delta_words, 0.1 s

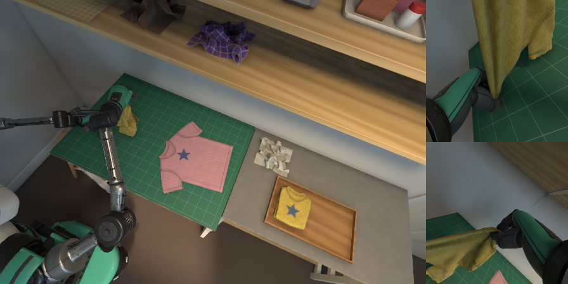R -279 697 560, 3 87 49, 5 -49 87, 0, tips 25 48 122, 16 61 126, 5 50 121, -12 52 122, -27 55 109. L -488 981 590, 1 100 0, -39 0 -92, 16, tips 15 -33 124, 21 -64 125, 4 -63 126, -13 -63 122, -27 -67 109. Base. Camera 1007, 10 87 48, 99 -12 0

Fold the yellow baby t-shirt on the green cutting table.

R left 2 down 1 near 1 tipaway 0t496529482i504476490m500498499r500500500l500500500 L up 1 close 7t500497500i500505500m500506500r500505500l500505500 B500500500
